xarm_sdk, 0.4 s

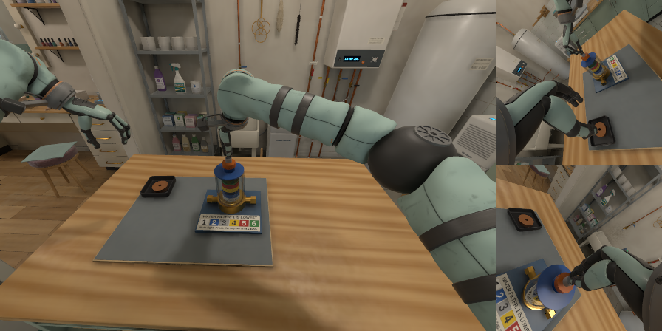R 598 73 224, -5 -2 -100, 94 34 -5, 0, tips 12 35 104, 18 44 106, 3 43 105. L 569 371 270, 0 0 -100, -42 91 0, 48, tips 13 -9 105, 18 -69 106, 4 -70 105. Base. Head 1 28. Camera 151 4 499, 81 2 -58, 2 -100 0
right.set_servo_cartesian([597.6, 73.5, 223.7, -177.1, 0.0, 110.0])
right.set_gripper_position(0)
right.move_thumb(12.2, 35.4, 104.3)
right.move_index(18.3, 43.6, 105.9)
right.move_middle(3.0, 42.9, 104.7)
left.set_servo_cartesian([569.5, 370.7, 269.8, 180.0, 0.2, -155.3])
left.set_gripper_position(507)
left.move_thumb(12.9, -9.0, 104.9)
left.move_index(17.6, -69.4, 105.7)
left.move_middle(3.6, -69.8, 105.1)
base.move(0.0, 0.0, 0.0)
head.move(1.4, 28.4)

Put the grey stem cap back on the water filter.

right.set_servo_cartesian([597.3, 73.6, 223.7, -177.1, 0.0, 110.1])
right.set_gripper_position(295)
right.move_thumb(12.2, 19.4, 104.2)
right.move_index(18.2, 59.2, 105.4)
right.move_middle(3.0, 59.9, 104.7)
left.set_servo_cartesian([569.3, 370.7, 269.8, 180.0, 0.2, -155.3])
left.set_gripper_position(508)
left.move_thumb(13.3, -8.9, 104.9)
left.move_index(17.2, -69.9, 105.7)
left.move_middle(3.6, -69.7, 105.1)
base.move(0.1, -0.1, 0.0)
